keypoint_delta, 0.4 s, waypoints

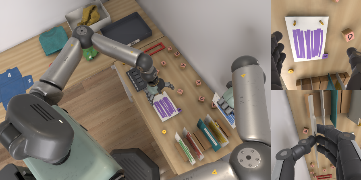R 267 832 318, -6 100 -1, -90 -6 -43, 0, tips 0 -8 143, 23 6 146, 0 7 146, -23 7 146. L -13 998 479, 20 98 0, 89 -18 41, 123, tips 0 71 145, 23 -69 147, 0 -69 146, -23 -70 147. Base. Camera 1892, -14 88 45, 99 15 0

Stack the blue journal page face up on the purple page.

R468518511414486506415472516t500522487i500487494m500488495r500488495 L494442474577411453597517533t500501500i500501500m500501500r500500500 B500500500
